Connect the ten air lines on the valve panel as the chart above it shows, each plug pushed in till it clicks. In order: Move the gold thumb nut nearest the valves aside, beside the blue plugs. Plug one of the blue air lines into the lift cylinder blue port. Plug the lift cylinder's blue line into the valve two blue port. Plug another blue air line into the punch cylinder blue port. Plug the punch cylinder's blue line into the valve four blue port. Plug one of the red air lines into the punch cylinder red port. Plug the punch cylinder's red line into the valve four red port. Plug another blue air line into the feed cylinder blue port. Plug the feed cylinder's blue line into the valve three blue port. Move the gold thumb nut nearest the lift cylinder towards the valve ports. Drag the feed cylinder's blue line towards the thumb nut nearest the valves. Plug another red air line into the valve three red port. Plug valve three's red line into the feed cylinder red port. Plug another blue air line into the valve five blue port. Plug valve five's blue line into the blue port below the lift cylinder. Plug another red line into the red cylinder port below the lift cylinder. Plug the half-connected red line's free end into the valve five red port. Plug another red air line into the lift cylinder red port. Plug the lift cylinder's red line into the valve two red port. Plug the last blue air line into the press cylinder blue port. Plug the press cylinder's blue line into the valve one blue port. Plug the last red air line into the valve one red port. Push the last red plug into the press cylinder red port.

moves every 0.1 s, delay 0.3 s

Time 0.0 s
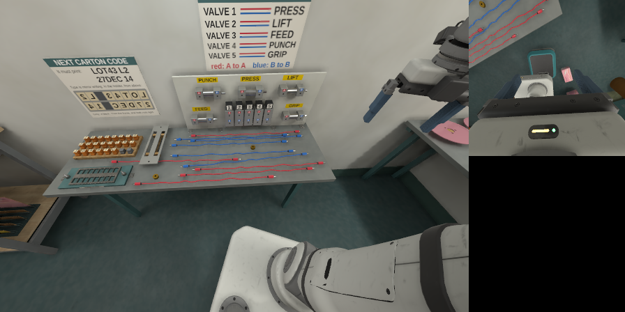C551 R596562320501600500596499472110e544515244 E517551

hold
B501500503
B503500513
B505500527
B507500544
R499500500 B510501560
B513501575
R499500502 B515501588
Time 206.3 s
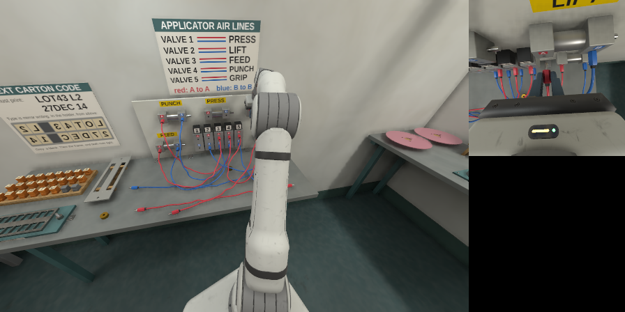C537 R524585446490588547598500520015e522536326 E471537

hold
hold
hold
hold
hold
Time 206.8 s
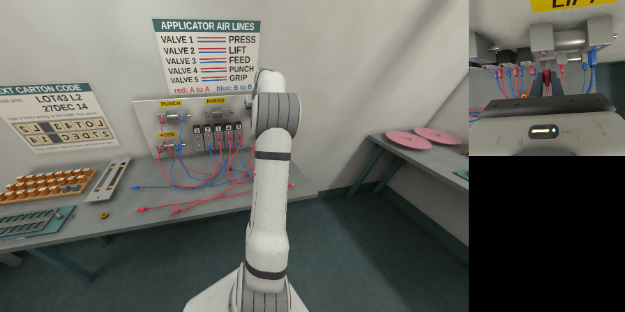C537 R524585446490588547598500520015e522536326 E471537

R498499503500499500500
R497498506
R497499508500499501500
R497500509
R498500510
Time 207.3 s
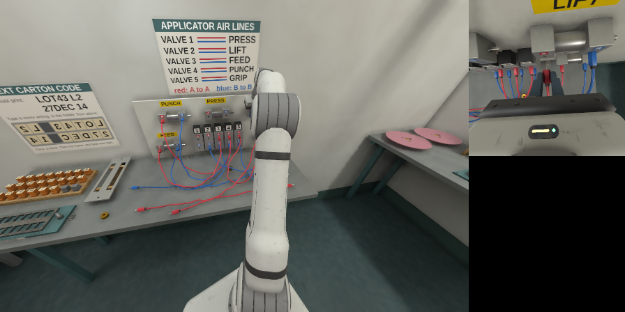C537 R523584447490588547598500521015e522537327 E471537

R498500511
R497500511
R497500513
R497500512
R497500513502500500500
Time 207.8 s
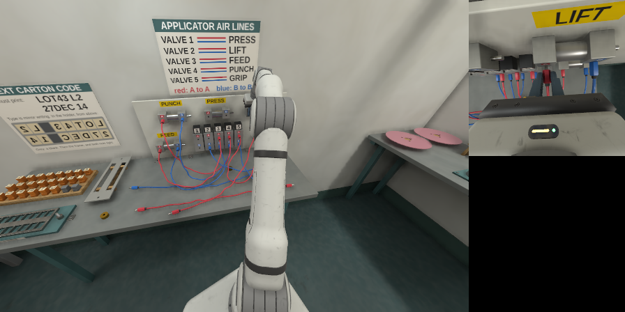C537 R522584452489588546598501521015e522540333 E471537

hold
R498500508
R499500503
R500500498
R500500497
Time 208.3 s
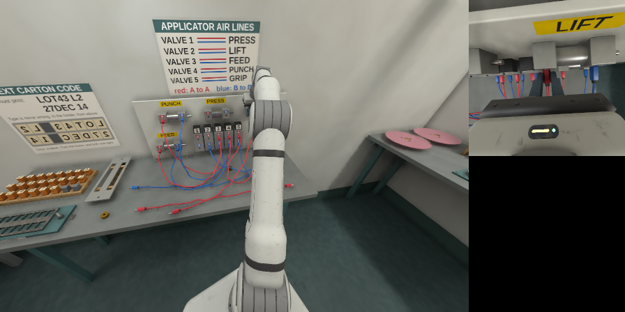C537 R521584454490589545598500522015e521543336 E471537

hold
hold
R500499497500500500511
hold
hold
hold
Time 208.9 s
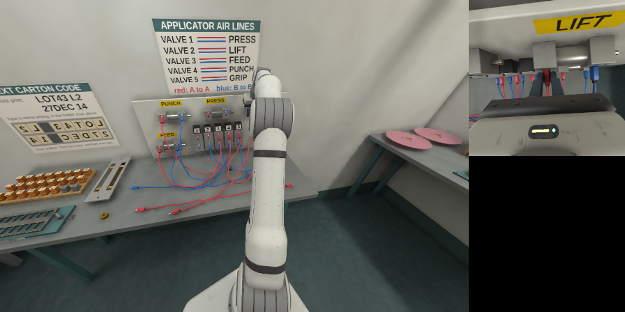C537 R522584452490587548598500521015e522540332 E471537

R501497498
R503485490499499500500
R503471479500498500500
R498469469500494500500
R490479464500491500500
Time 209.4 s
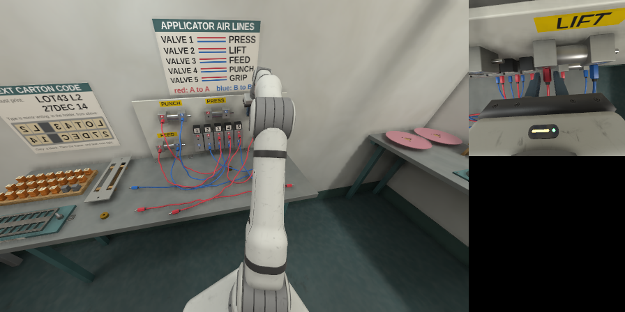C537 R522584452490587548598500521026e522540331 E471537

R479494461500486500500
R470506457500482500500
R466514457500481501500
R465519459499481501500
R465521459499481500500
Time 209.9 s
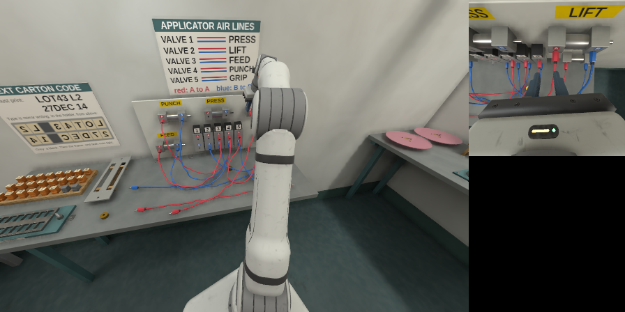C537 R516574434482587546593500538026e520529313 E471537

R464522459500480500500
R464521459500480500500
R464521460500481500500
R463521460499481501500
R464521459499481501500
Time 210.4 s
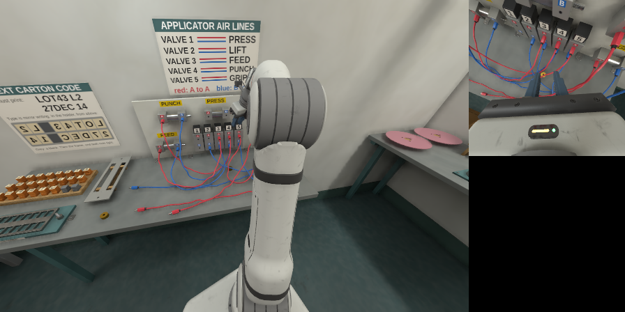C537 R500583413468587538576500565026e518524299 E471537

R464521459500481500500
R464521459500481500500
R464521459499481501500
R464521460499480501500
R464521460500480500500
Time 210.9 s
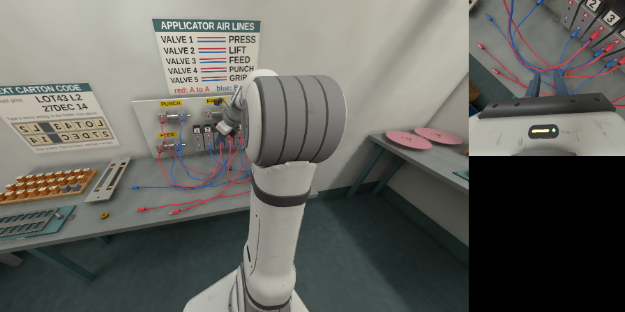C537 R480595392457587525549499587026e516522288 E471537

R464521461500480500500
R465521461500481501500
R466520462499481501500
R467520462499480500500
R467522464500480500500
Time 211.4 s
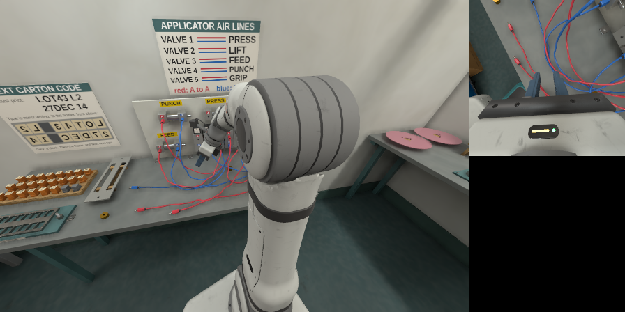C537 R460608368451587506511499599026e514521283 E471537

R469526466500482501500
R472528469500484501500
R480531477499487500500
R487533485499490500500
R494536493500494501500
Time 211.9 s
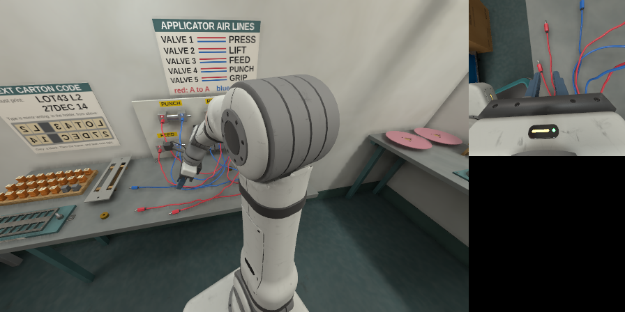C537 R444619350451587490479499598026e511522285 E471537

R498535498500497500500
R501522500
R501508500
hold
hold
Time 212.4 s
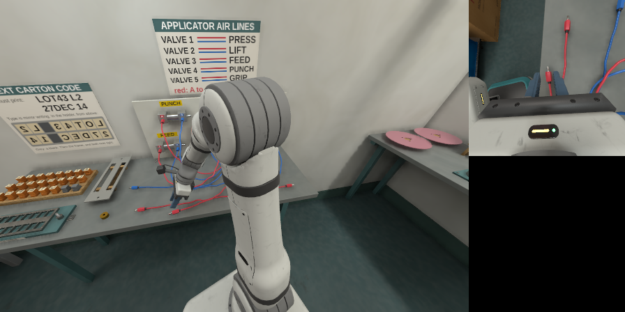C537 R437638343454587482464500593026e502525296 E471537

R499511501500499500500
R498522501500498500500
R498523502500498500500
R500516501
R501511500
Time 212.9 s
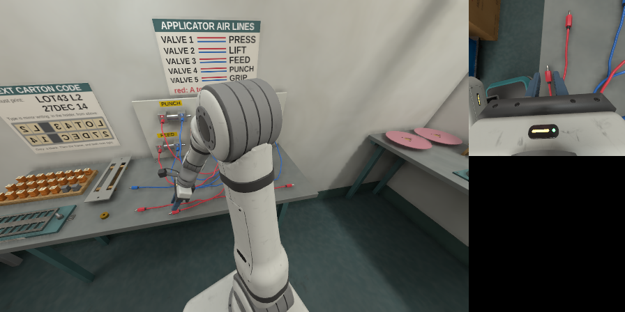C537 R437642343454587481463500593026e500526300 E471537

R500510500
hold
hold
hold
R500500500500500500474
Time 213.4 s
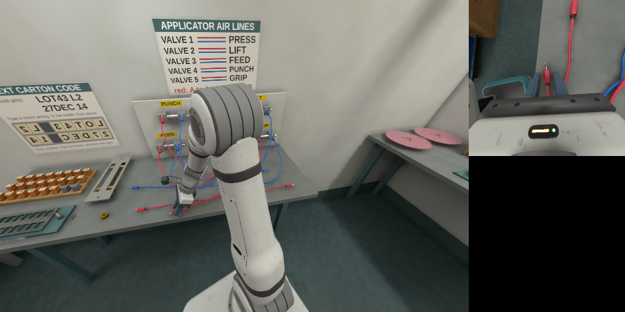C537 R437650343454587481462500592026e497528304 E471537

hold
hold
hold
hold
hold
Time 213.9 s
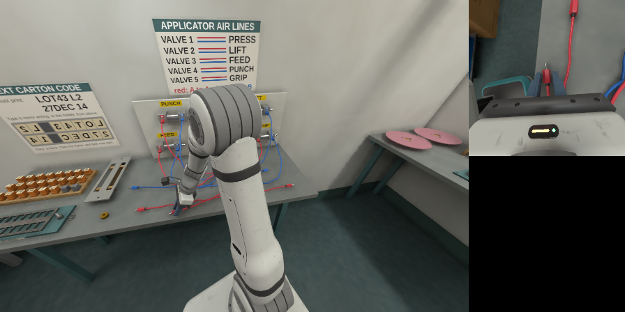C537 R437650343454587481462500592016e497528304 E471537

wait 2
R500482500500501500500
R500464501500503500500
R503456505500506500500
R505459512500510500500
R507464519500515500500
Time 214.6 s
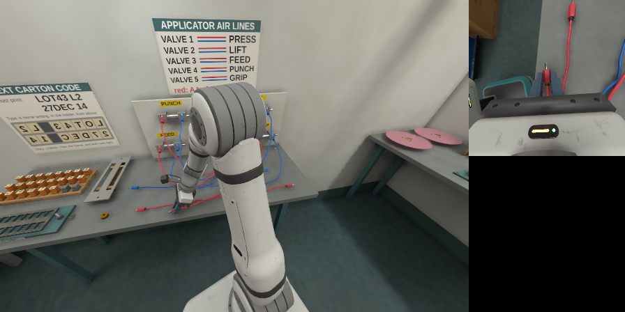C537 R437642343453587482464500593015e500526299 E471537

R509467523500518500500
R510472525500519500500
R510476526500519500500
R511479525500518500500
R512481526500518500500
